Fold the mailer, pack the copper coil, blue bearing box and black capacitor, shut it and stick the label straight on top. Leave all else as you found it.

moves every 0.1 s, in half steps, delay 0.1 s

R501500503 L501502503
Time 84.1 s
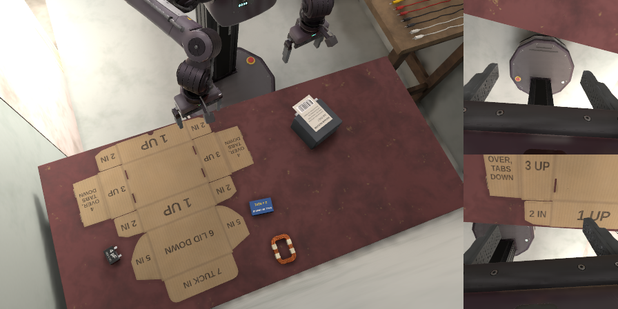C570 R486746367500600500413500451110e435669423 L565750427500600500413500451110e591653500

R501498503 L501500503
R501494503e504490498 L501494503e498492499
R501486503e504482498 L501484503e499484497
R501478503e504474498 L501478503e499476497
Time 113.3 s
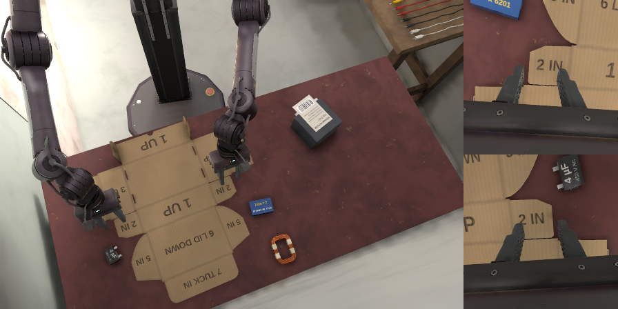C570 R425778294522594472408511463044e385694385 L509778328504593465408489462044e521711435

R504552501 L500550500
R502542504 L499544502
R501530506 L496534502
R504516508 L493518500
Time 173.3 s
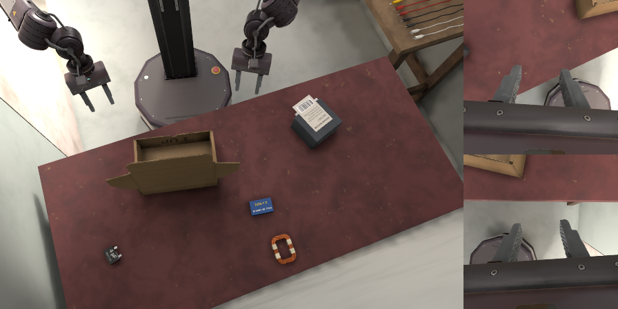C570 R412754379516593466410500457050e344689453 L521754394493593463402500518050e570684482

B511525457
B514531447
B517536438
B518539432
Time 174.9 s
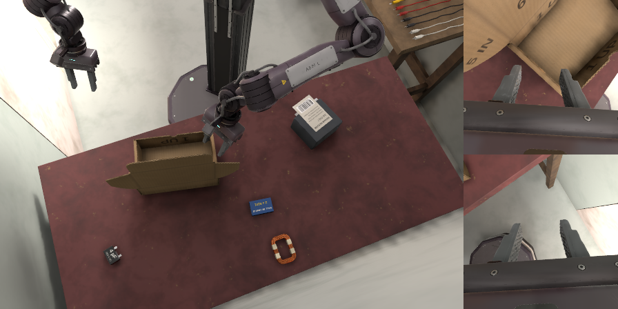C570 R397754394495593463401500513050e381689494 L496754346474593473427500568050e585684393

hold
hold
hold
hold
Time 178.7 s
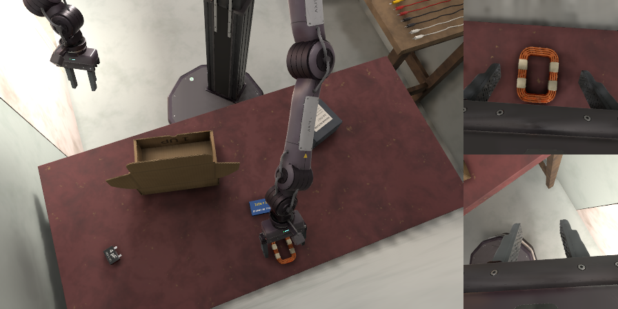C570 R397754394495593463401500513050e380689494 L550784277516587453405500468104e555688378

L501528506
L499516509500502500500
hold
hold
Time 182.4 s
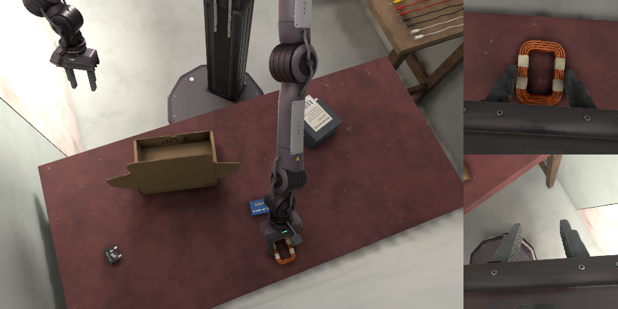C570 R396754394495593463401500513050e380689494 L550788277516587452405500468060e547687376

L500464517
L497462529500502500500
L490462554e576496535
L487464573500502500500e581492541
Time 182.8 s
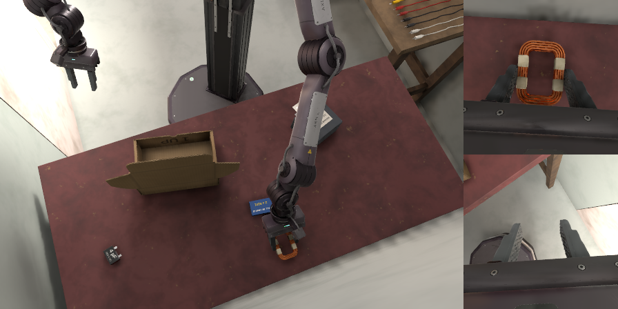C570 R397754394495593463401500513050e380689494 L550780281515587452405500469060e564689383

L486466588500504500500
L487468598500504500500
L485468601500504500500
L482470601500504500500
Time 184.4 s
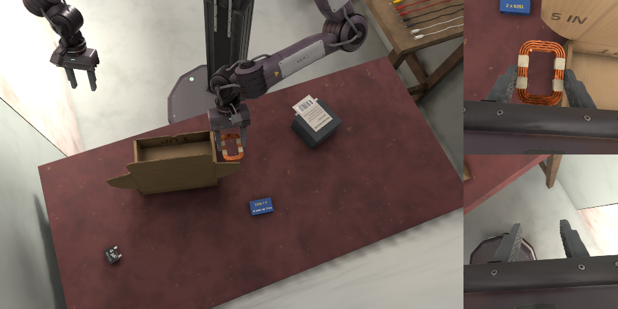C570 R396754394495593463401500513050e381689494 L507756349510587451402500481060e580699407

L405528479500506500500
L416544467502504501500e426496435
L443568473
L474590482499502502500
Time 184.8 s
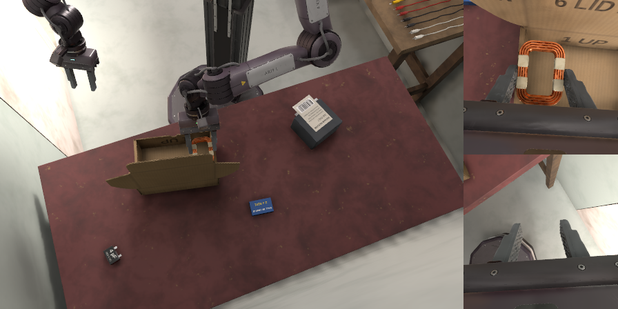C570 R396754394495593463401500513050e381689494 L486762345508587451401500484060e563701396

L495598489
L506590492
L507572497
L506552499502500501510
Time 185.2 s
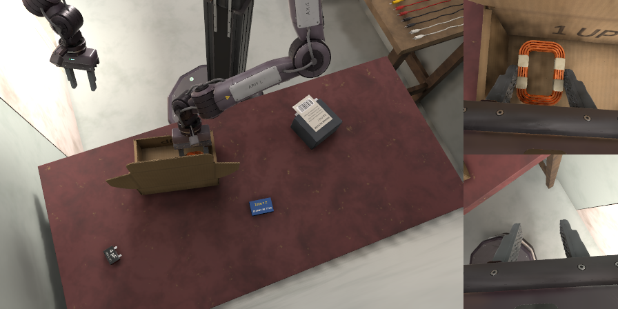C570 R396754394495593463401500513050e380689494 L482781342508586450401500485060e557697387

L504528498
hold
hold
hold
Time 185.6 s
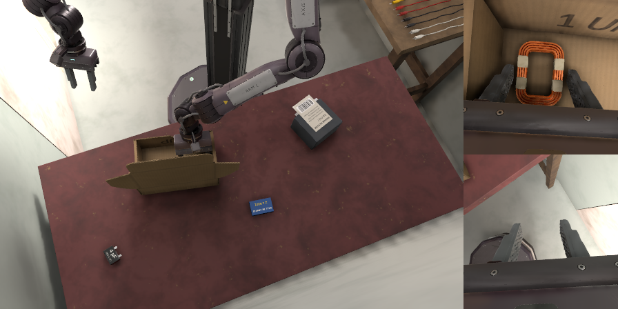C570 R396754394495593463401500513050e381689494 L483788341507587451401500485070e554697387

hold
hold
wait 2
L503504502
hold
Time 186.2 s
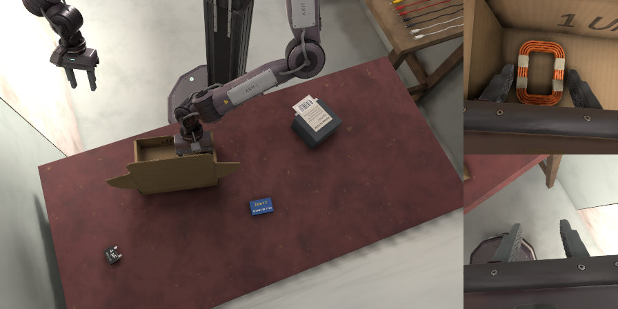C570 R396754394495593463401500513050e381689494 L483788341507587451401500485070e554697387

hold
L503494502
L502456508e517494497
L502414511500502500500
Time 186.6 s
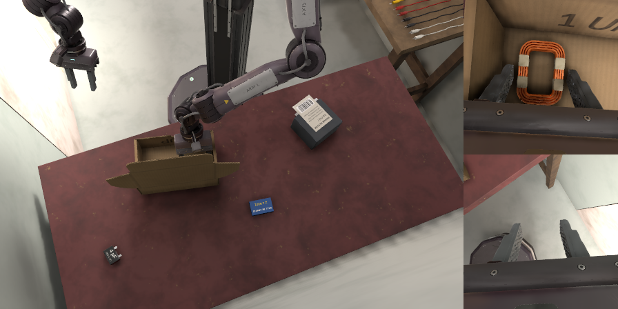C570 R396754394495593463401500513050e381689494 L483787342508587451401500485070e555697387

L509398511500506500500
L525402510501514498503
L555424501502532497500e569478513
L582450493506550495506e598438494
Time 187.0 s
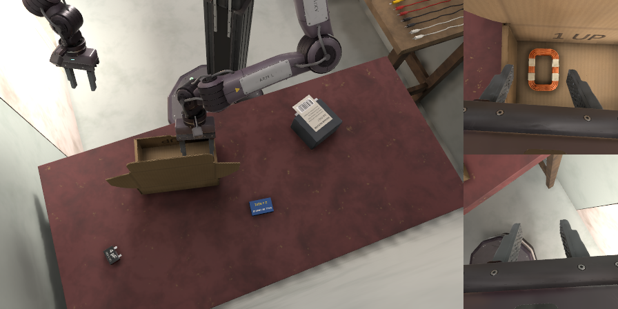C570 R396754394495593463401500513050e380689494 L486765344503587451400500494070e564697391

L597474486509560494500
L601492479509562494503
L597504472509564494500
L591512463509564494503
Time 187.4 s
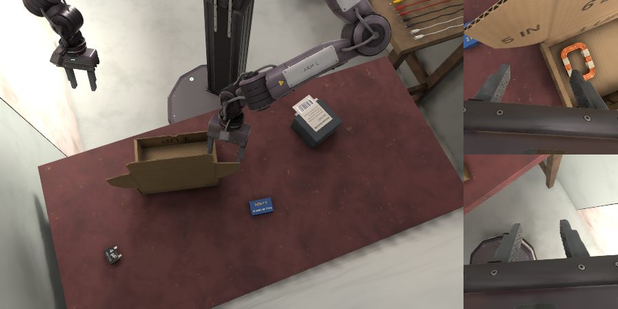C570 R397754394495593463401500513050e380689494 L507760340487590459408504539079e587679390

L580518446508564496500
L569524434508564496503
L558528426507564493500
L547532421506562495503
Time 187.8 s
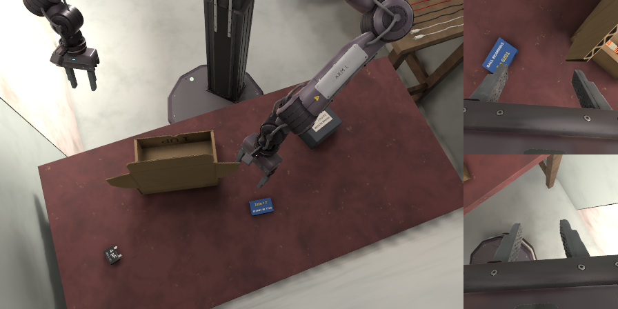C570 R397754394495593463401500513050e381689494 L524765327474593475438504578085e594668391

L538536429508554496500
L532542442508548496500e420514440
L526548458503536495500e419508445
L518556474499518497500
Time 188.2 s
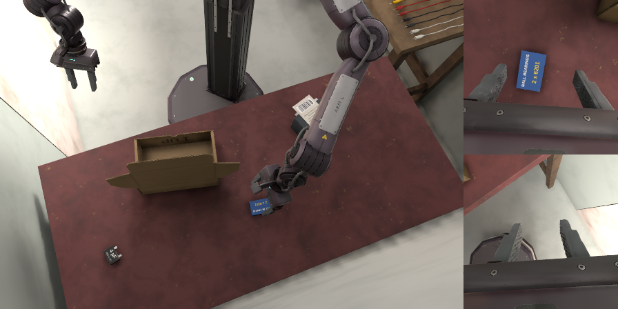C570 R397754394495593463401500513050e381689494 L532773312469595492473500596088e581673381

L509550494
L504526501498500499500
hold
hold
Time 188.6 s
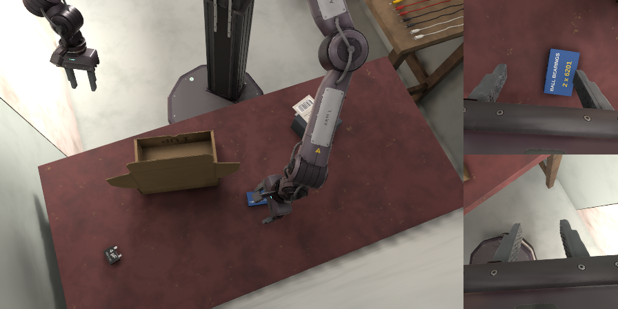C570 R397754394495593463401500513050e380689494 L534781309469595493478500598088e571676376

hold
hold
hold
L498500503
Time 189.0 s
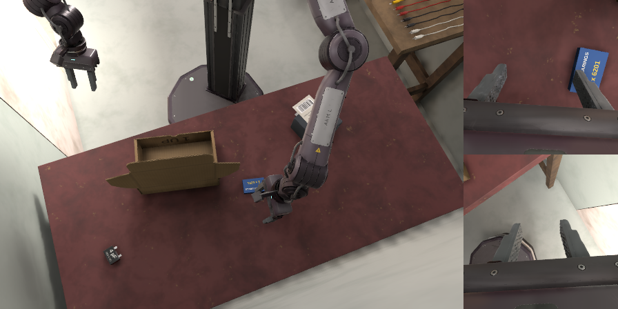C570 R397754394495593463401500513050e381689494 L534781309470595493478500598088e571676376

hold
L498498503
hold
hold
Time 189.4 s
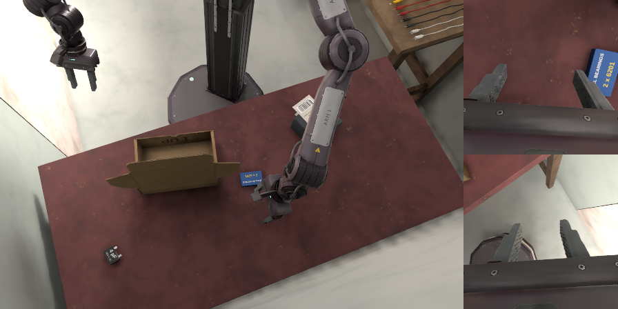C570 R397754394495593463401500513050e381689494 L533781309470595493478500598088e571676376

L491502535500504500500
L478502567500508500500
L476500578500510500500
L477498576500510500500
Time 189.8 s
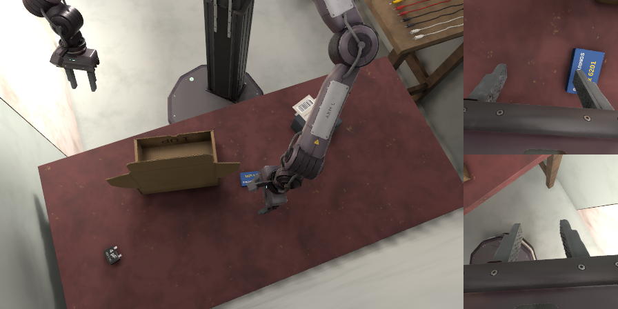C570 R397754394495593463401500513050e381689494 L530781318470595494482500598088e577676380

L478500567500508500500
L481502557500506500500
L487502533
hold
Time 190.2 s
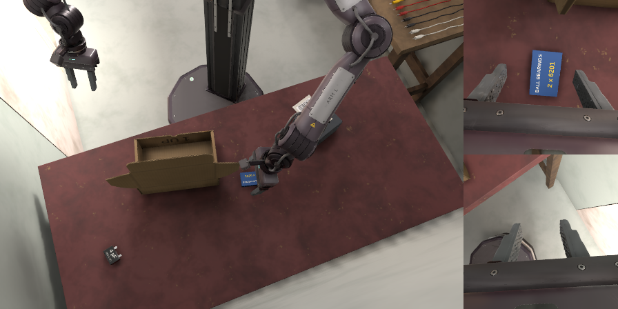C570 R397754394495593463401500513050e381689494 L526781332470595496487500599088e584674385

L501500503
hold
L501504503
L502522501500502500500
L502540501
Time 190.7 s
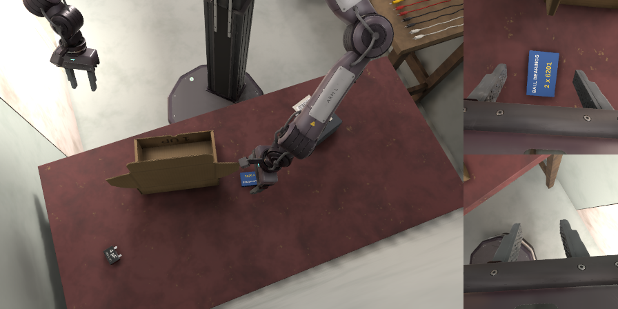C570 R397754394495593463401500513050e381689494 L526781332469595496487500599088e585674385

L502540501
L503530499
L503516502
L501506503
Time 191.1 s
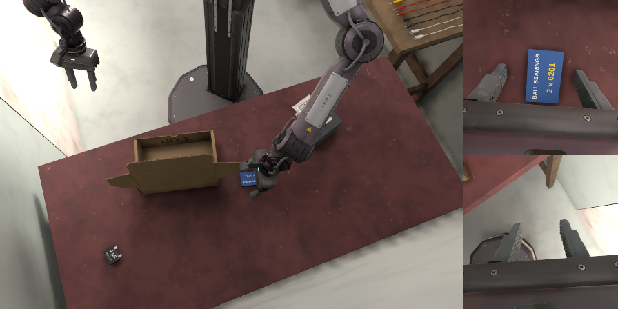C570 R396754394495593463401500513050e381689494 L526789332469595496488500599088e581678384

hold
L501500503500502500500
hold
hold
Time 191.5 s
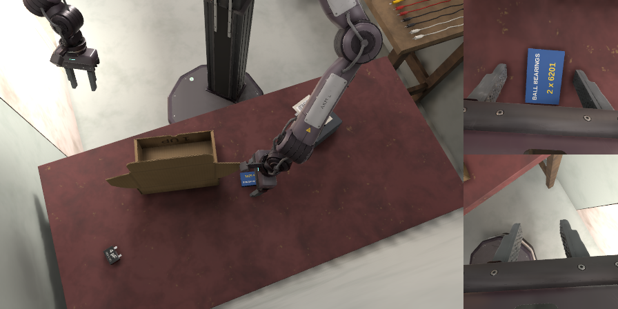C570 R397754394495593463401500513050e381689494 L526790332469595497489500599088e581679384

L499500502500500500497
hold
hold
hold
L502500501500500500497
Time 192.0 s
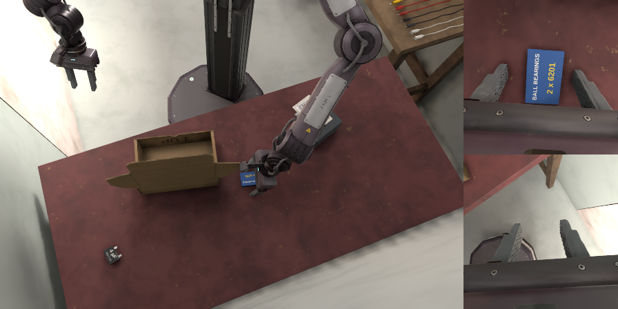C570 R397754394495593463401500513050e381689494 L526790332469595497489500599085e581679384

hold
L499502502500500500497
hold
L501500503498500499497
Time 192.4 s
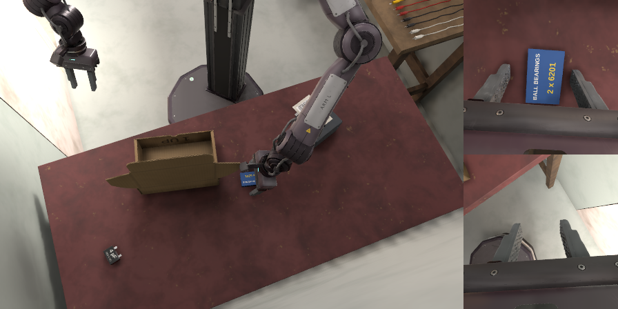C570 R397754394495593463401500513050e381689494 L526790332469595497489500599079e580679384

hold
L501500503499500502497
hold
L501502503500500500497
